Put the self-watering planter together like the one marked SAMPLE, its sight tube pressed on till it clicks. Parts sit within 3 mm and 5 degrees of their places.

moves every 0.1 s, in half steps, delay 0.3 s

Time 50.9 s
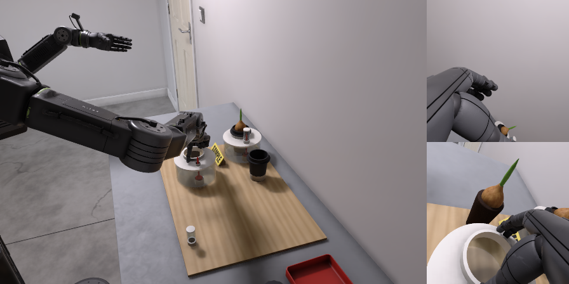C532 R478661491485599505535501594081t513492604i520587604m505588605r492534554l482533549e461593397 L411582559582503442445473421081t513510603i518411604m503411605r489410602l476412586e300611541

R503460497
R507452495502506499500
R518450492503514501500
R532454488503524501500
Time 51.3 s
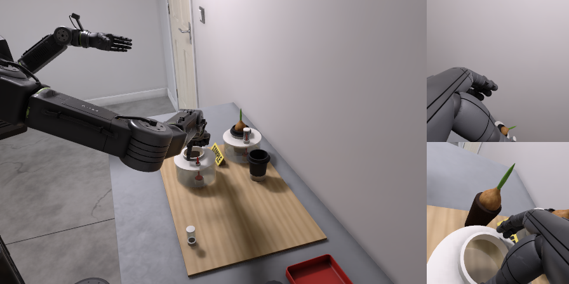C532 R478657490485599505535501594081t513492604i520587604m505588605r492534556l482533550e462591396 L411582559582503442445473421081t513510603i518411604m503411605r489410602l476412586e300611541

R549464483503532503500
R559474481503540503500
R565484478503544503500
R567490478505546502500
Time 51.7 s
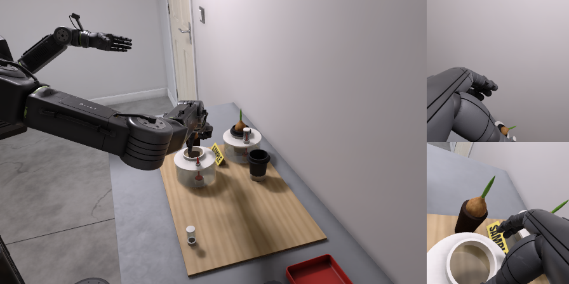C532 R482649489485599508544500590081t513492604i520587604m505588605r492534556l482533550e462588393 L411582559582503442445473421081t513510603i518411604m503411605r489410602l476412586e300611541

R566494480505546502500
R566496480505544502500e502498504
R566496480505544502500
R567498478505546502500
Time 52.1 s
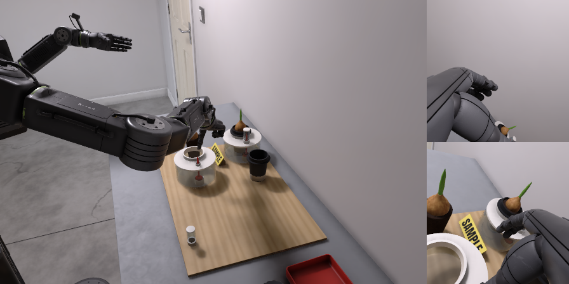C532 R494646486486598514566499575081t513492604i520587604m505588605r492534556l482533550e462588392 L411582559582503442445473421081t513510603i518411604m503411605r489410602l476412586e300611541

R567498478505546502500
R565500478503546501500
R565502478503546501500
R562502482504546500500
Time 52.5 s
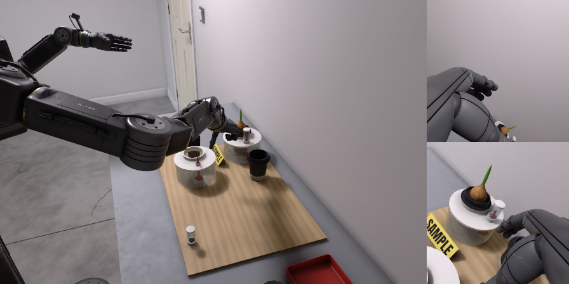C532 R505646483488597520582498557081t513492604i520587604m505588605r492534556l482533550e462588393 L411582559582503442445473421081t513510603i518411604m503411605r489410602l476412586e300611541

R556502482505546502500
R547502484505544502500
R536502487503542503500
R528500490503536501500
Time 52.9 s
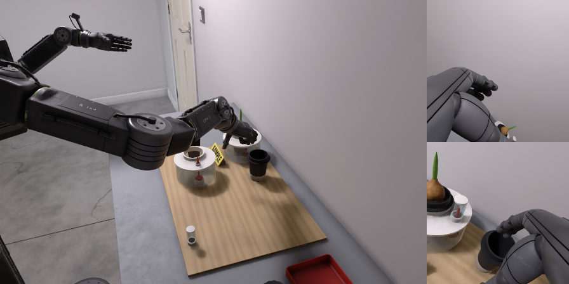C532 R517646480493597525595499532081t513492604i520587604m505588605r492534556l482533550e462589396 L411582559582503442445473421081t513510603i518411604m503411605r489410602l476412586e300611541

R519500494502528499500
R511500495502518499500
hold
R499498498500504500500
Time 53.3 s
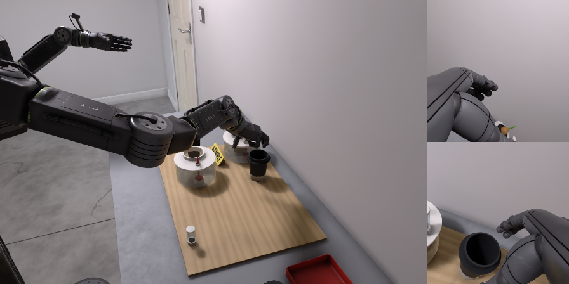C532 R525647478498596529600500505081t513492604i520587604m505588605r492534556l482533550e462591401 L411582559582503442445473421081t513510603i518411604m503411605r489410602l476412586e300611541

hold
hold
hold
R504506500t500503501i500497501m500499501
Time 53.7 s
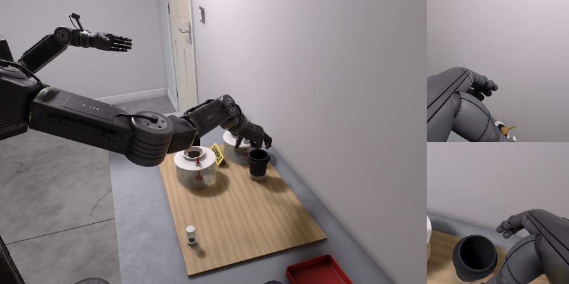C532 R526647478500595530600500499081t513492604i520587604m505588605r492534556l482533550e462591401 L411582559582503442445473421081t513510603i518411604m503411605r489410602l476412586e300611541

R511514504t500508502i500494502m500496501r500500499
R522528510t500503500i500497500m500497500r499500500
R531540515t500504501i500497501m500498500
R530546518t500511501i500495500m500495500r500500498l500500498
R520544515t500498500i500501500m500499500r501500500l501500500
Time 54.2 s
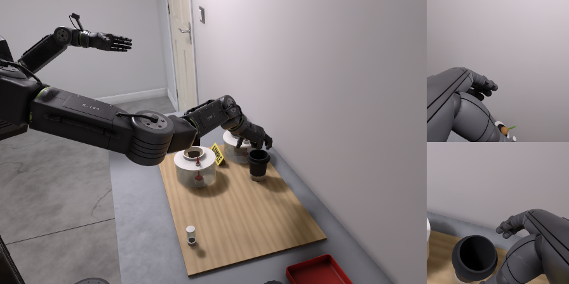C532 R527648478500596529600500499079t513494605i520584605m505587606r492534556l482533550e462592403 L411582559582503442445473421081t513510603i518411604m503411605r489410602l476412586e300611541

R507536512r501500500
R501528508r500500501l500500501
R499516503t500497499
Ri500501500
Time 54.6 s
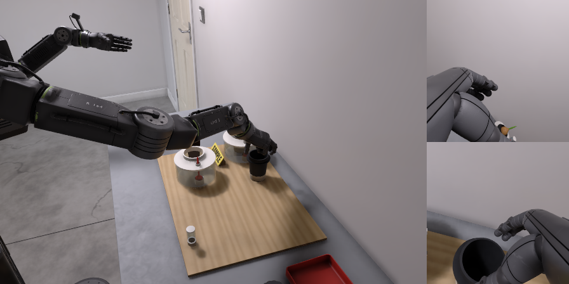C532 R532656481499596530600501499066t513502606i520579606m505582606r492534554l482533549e460594413 L411582559582503442445473421081t513510603i518411604m503411605r489410602l476412586e300611541

hold
hold
Rt500502500i500498500m500497500
R497498499t500508500i500492500m500492500
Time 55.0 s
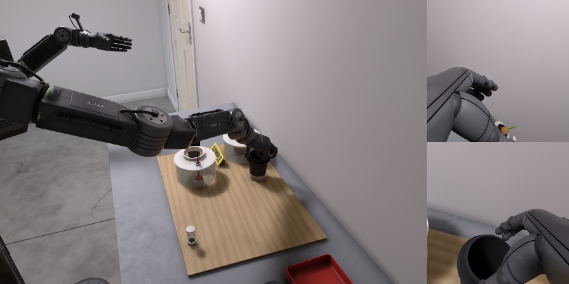C532 R533660482500596529600500499076t513495605i520584606m505583605r492534555l482533550e459596417 L411582559582503442445473421081t513510603i518411604m503411605r489410602l476412586e300611541

Rt500504500i500498500m500499500
Rt500507501i500498500m500497500r500500499l500500499
Rt500499500i500499500m500496500r499500500l501500500
Ri500497500
Rt500497500i500497500m500501500r500500501
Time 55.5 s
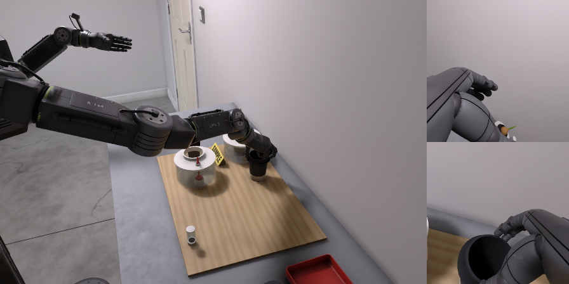C532 R533660483500596529600500499066t513500605i520579606m505579605r492534555l482533550e459596417 L411582559582503442445473421081t513510603i518411604m503411605r489410602l476412586e300611541

Rt500498500i500497500m500502500
Ri500497500
Rt500502500i500501500m500498500
Rt500510501i500498500m500494500r500500498l500500499
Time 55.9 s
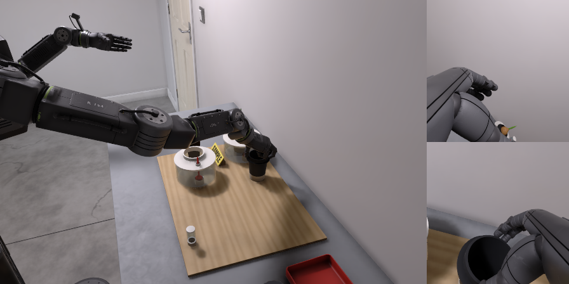C532 R533660483500596529600500499067t513498605i520576606m505578605r492534556l482533550e459596417 L411582559582503442445473421081t513510603i518411604m503411605r489410602l476412586e300611541

Rt500503500m500495500r500501500l499500500
Rt500499500i500501500m500499500
Rt500506500i500498500m500496499r500500499l500500499
Rt501515501i500494500m500493499r500500497l501500498
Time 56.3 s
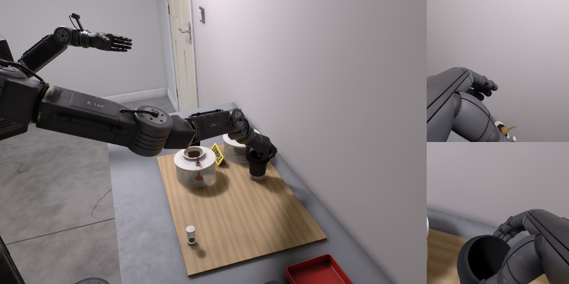C532 R533660483500596529600500499064t513500605i520575606m505577605r492534555l482533550e459596417 L411582559582503442445473421081t513510603i518411604m503411605r489410602l476412586e300611541

Rt500514501i500494500
Rt500514500i499493500m500491500l501500498
Rt500515500i499492500m499490500r500500498l501500498
R497498499t500516500i499491500r500500498
R497488499t501517500r500500498l500500498
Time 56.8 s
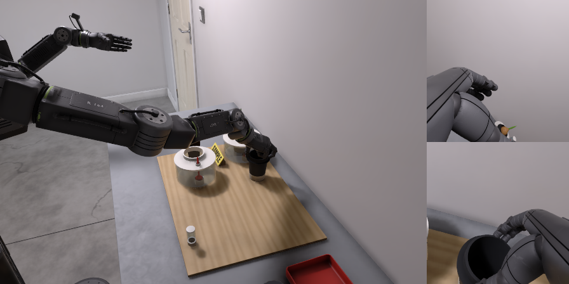C532 R533660483500596529600500499062t513501605i520575606m506576605r492534553l482533548e459596417 L411582559582503442445473421081t513510603i518411604m503411605r489410602l476412586e300611541

R497472499e507484491
R491442500500496500500i500490500m500492499r500500498l500500498e516472471
R480416500500492500500
R455400502500486500500
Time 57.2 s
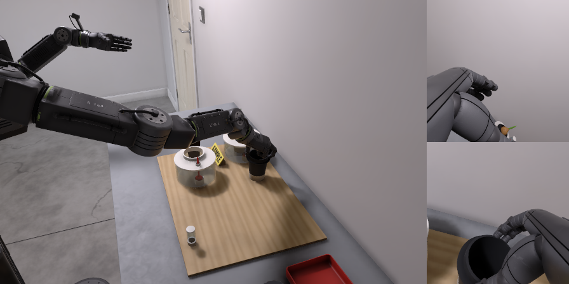C532 R533659483500596529600500499060t512502605i520575606m505574605r492534551l483533546e459595416 L411582559582503442445473421081t513510603i518411604m503411605r489410602l476412586e300611541

R431398506500480500500i499491500r500501498l500501499
R407408512500472500500
R391424515501468502500
R380442515501466502500e504480448
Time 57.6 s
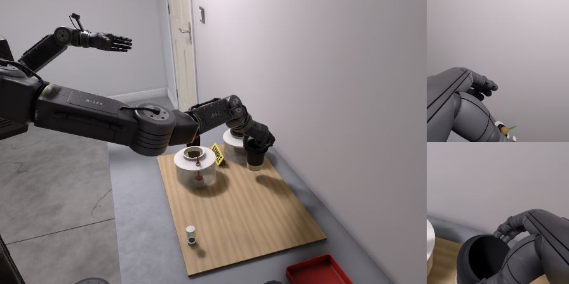C532 R530647483499596529600500503060t513502605i520574606m505574605r492534549l482533544e462591409 L411582559582503442445473421081t513510603i518411604m503411605r489410602l476412586e300611541

R375456518501466502500e501484458
R368464518499466503500t500518500r499501499l500501499e500488470
R368472518499466503500e499492478
R375480518499468503500
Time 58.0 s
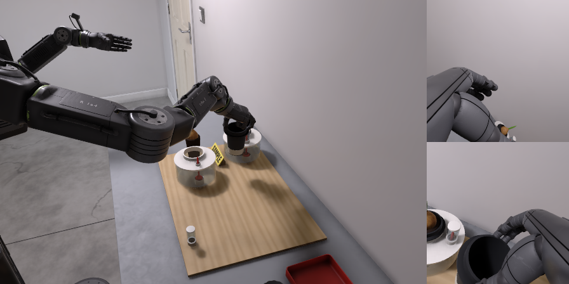C532 R509632486494596529597499522060t513502605i520574606m505574605r492535548l482534544e463586395 L411582559582503442445473421081t513510603i518411604m503411605r489410602l476412586e300611541

R387490516501470502500
R417502510501478502500
R448510505501484502500
R475510502
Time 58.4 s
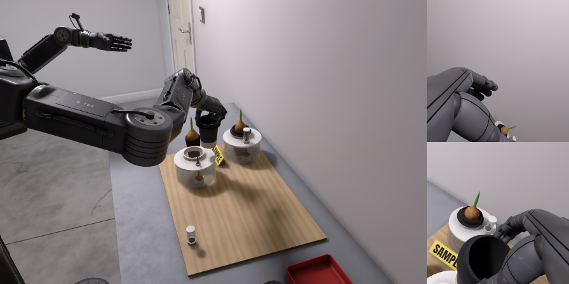C532 R487628489489596527591499541060t512502605i520574606m505574605r491536547l482535543e463585392 L411582559582503442445473421081t513510603i518411604m503411605r489410602l476412586e300611541

hold
hold
hold
R497498497
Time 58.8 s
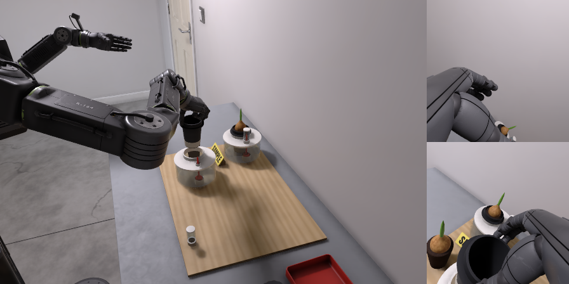C532 R478629491486596526587500548060t512502605i520574606m505574605r491536547l482535543e463586391 L411582559582503442445473421081t513510603i518411604m503411605r489410602l476412586e300611541

hold
R497500499
R499508498497500497500
R497520499492500492500
R497538499492500491500
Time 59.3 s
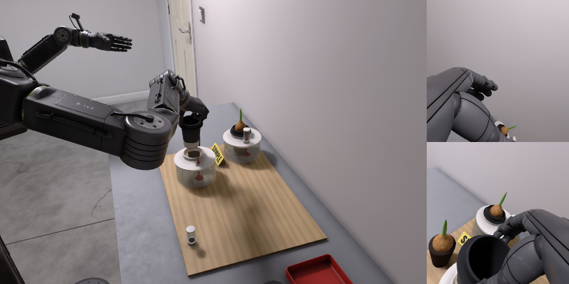C532 R478629491486595526587500549060t512502605i520574606m505574605r491536547l482535543e463586391 L411582559582503442445473421081t513510603i518411604m503411605r489410602l476412586e300611541

R496556500
R497570499496500495500
R499576498
R499578498
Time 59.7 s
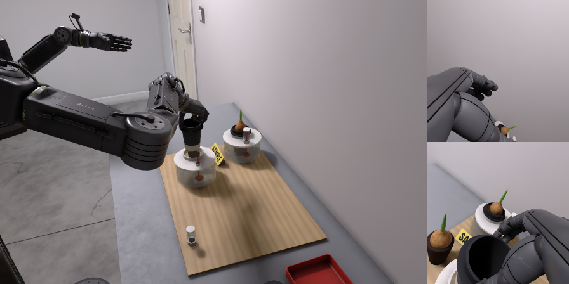C532 R478634491489597522587499549060t512502605i520574606m505574605r491536547l482535543e462589393 L411582559582503442445473421081t513510603i518411604m503411605r489410602l476412586e300611541

R498574496e489528509
R498562496e491522508
R497548499e492516508
R497534499
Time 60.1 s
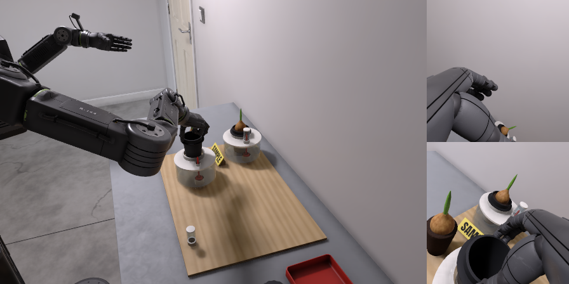C532 R478646491490597521587498549060t512502605i520574606m505574605r491536547l482535543e460593394 L411582559582503442445473421081t513510603i518411604m503411605r489410602l476412586e300611541

R499524498
hold
hold
hold
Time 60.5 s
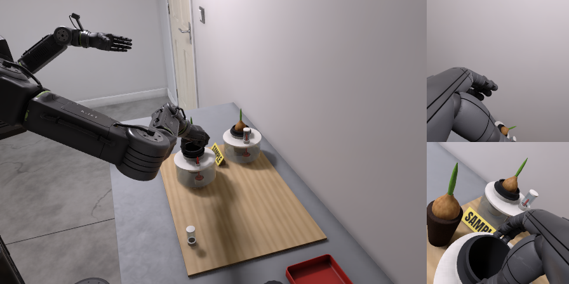C532 R478656491490597521587498549060t512502605i520574606m505574605r491536547l482535543e459597396 L411582559582503442445473421081t513510603i518411604m503411605r489410602l476412586e300610541

Rt501513500i499493500m500494499
Rt500504500i500498500m500498500
Rt500499500i500501500m500501500
Rt500499500i500501500
Rt500498500i500502500m500502500
Rt500498500i500503500m500503500
Rt500497500i500504500m500505500
Rm500505500
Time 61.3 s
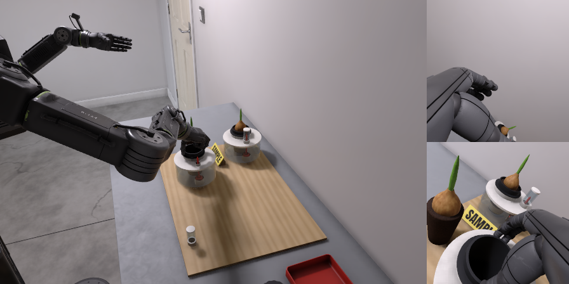C532 R478657491491597521587498549065t512499605i520576606m505576605r491536547l482535543e459598396 L411582559582503442445473421081t513510603i518411604m503411605r489410602l476412586e300611541

Rt500499500i500504500m500506500r500498502l500499501
Ri500503500m500504500r500499505l500498505
Rm500502500r500499504l500499504
R498490496t501499500i500501500r500500503
R499478494r500500502l501500503
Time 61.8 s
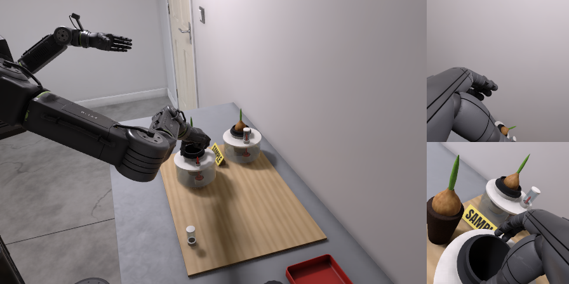C532 R478657491491597521587498549073t512496605i520581606m505582605r491534548l482534543e459598396 L411582559582503442445473421081t513510603i518411604m503411605r489410602l476412586e300611541

R501460487l501499503
R500448476500502500500r500500502
R498458444503510501500r500500502
R493476414503518501500l500500501
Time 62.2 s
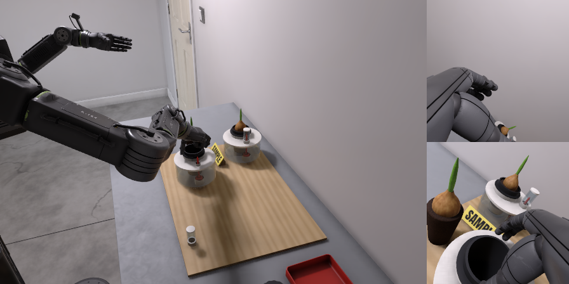C532 R478655490491597521587498549075t513496605i520583606m505583605r491534552l482533548e459596395 L411582559582503442445473421081t513510603i518411604m503411605r489410602l476412586e300611541

R490494391503528501500r500500502
R486504384501536502500
R486508382501542502500e479478422
R486510382501544502500e478474424
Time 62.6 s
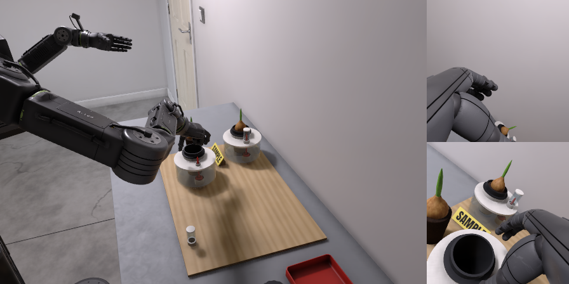C532 R478649480492597523591498542075t513495605i520583606m505583605r491534554l482533550e458593383 L411582559582503442445473421081t513510603i518411604m503411605r489410602l476412586e300611541

R487510381501544502500e475470428
R486510384503544501500e473470433
R488512383503544501500e473466438
R486514382501544502500
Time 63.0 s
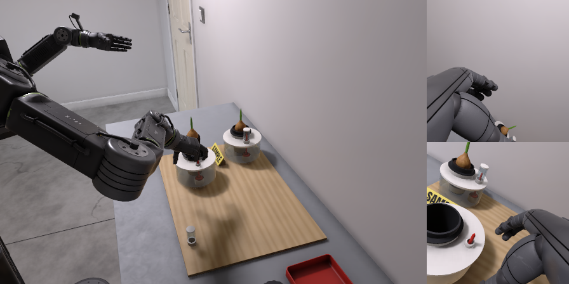C532 R476650460497597525598498519075t513495605i520583606m505583605r491534555l482533550e454588369 L411582559582503442445473421081t513510603i518411604m503411605r489410602l476412586e301611541

R486514382501544502500
R486516384500544500500
R487518386500546500500
R488520387501544502500
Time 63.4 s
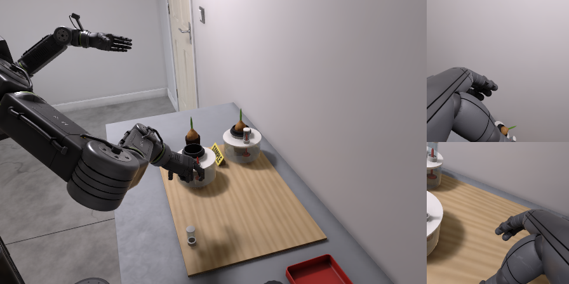C532 R474652442503596527600499495075t513495605i520583606m505583605r491534555l482533550e450583360 L411582559582503442445473421081t513510603i518411604m503411605r489410602l476412586e301611541

R488524398503542501500
R488526413503538501500
R491524440500530500500
R495520463500520500500
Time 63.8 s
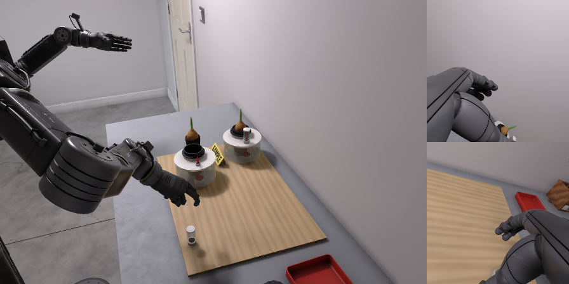C532 R472655422509596526595499469075t513495605i520583606m505583605r491534555l482533550e446576352 L411582559582503442445473421081t513510603i518411604m503411605r489410602l476412586e301611541

R496514482498512501500
hold
hold
hold
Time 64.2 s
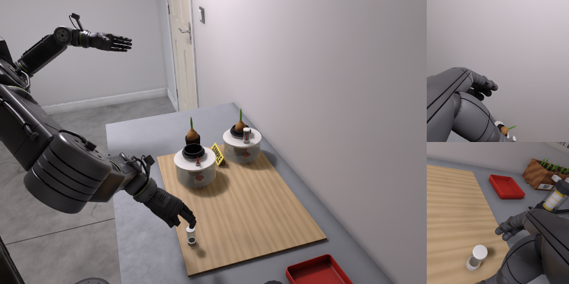C532 R471659409514596525587500450075t513495605i520583606m505583605r491534555l482533550e444574349 L411582559582503442445473421081t513510603i518411604m503411605r489410602l476412586e301611541

R506504499t500502500i500498500m500497500
R513512501t500508500i500492500m500491500
R525524502t500511500i500489500m500488500
R532534503t500510499i500490499m500488500
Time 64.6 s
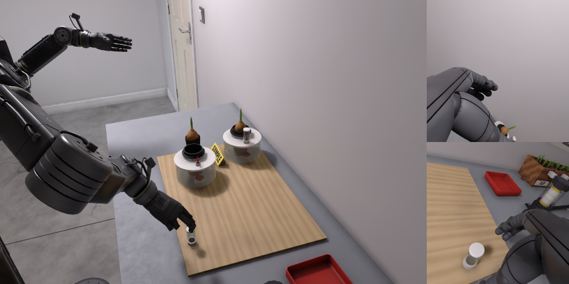C532 R472660409514596524586500449074t513496605i520582606m505583605r491534555l482533550e444574350 L411582559582503442445473421081t513510603i518411604m503411605r489410602l476412586e301611541

R528540505t500510500i500489500m500488500
R520540506t499510500i500490500m500495500
R511534506t500504500i500495500m500495500
R505528507t500503500i500496500m500497500
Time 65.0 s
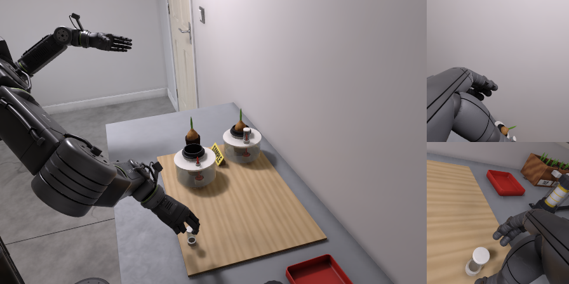C532 R476665410514596524586500449052t513507605i520571605m505570605r491534555l482533550e445577351 L411582559582503442445473421081t513510603i518411604m503411605r489410602l476412586e301611541

Rt500503500
R498508501i500497500
Rt500501500i500499500
R497500499t500504500i500498500m500498500
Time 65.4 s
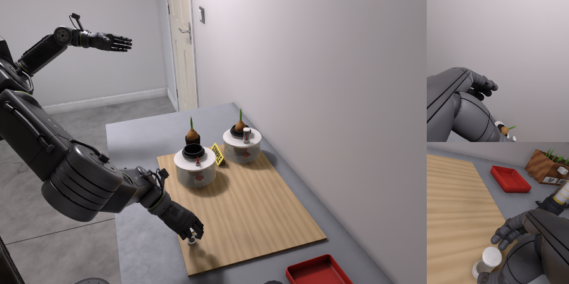C532 R478671411514596524586500449038t513513605i520564605m505564605r491534555l482533550e446582354 L411582559582503442445473421081t513510603i518411604m503411605r489410602l476412586e301611541

Rt500501500i500501500m500499500
Rt500503500i500497500m500498500
Rt500505500i500495500m500493500
Rm500490500
Rt500505500i500495500m500495500
Rt500505500i500495500m500495500
